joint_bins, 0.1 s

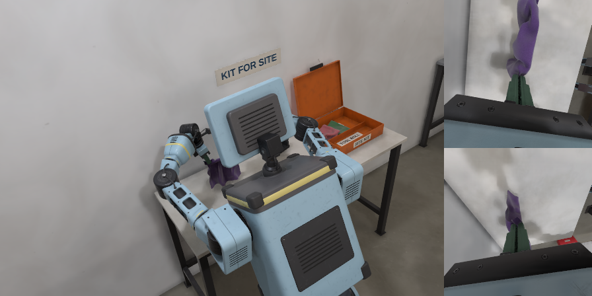R joints 119 27 -75 72 -81 93 -42, 604 -124 207, 0 30 -95, -100 1 1, 2. L joints 124 15 -84 64 -76 87 -42, 607 41 206, -2 -29 -96, -100 4 1, 2. Torso joints 400. Base. Camera -682 540 1213, 75 -34 -56, -49 -86 -13

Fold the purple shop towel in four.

132 127 130 126 130 133 129 0 133 126 130 125 130 133 128 0 128 128 128 128
